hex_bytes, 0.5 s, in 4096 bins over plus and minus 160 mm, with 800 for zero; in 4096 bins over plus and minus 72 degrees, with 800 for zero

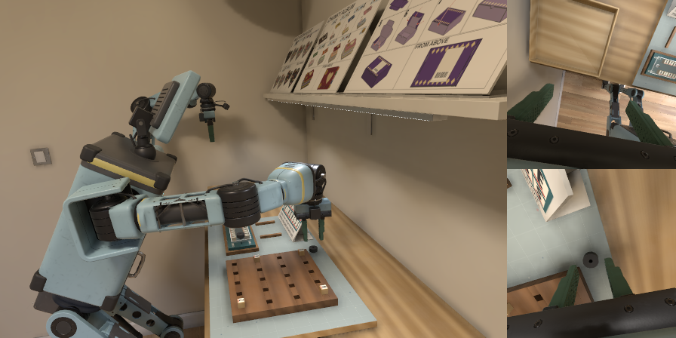R 156 481 969, 0 100 0, 100 0 5, 40. L -208 203 1472, 0 100 0, 16 0 -99, 110. Base. Camera 554, -2 24 97, 100 8 0

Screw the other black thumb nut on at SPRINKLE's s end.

7F07EC974800800800A28800800800800800800000800800800
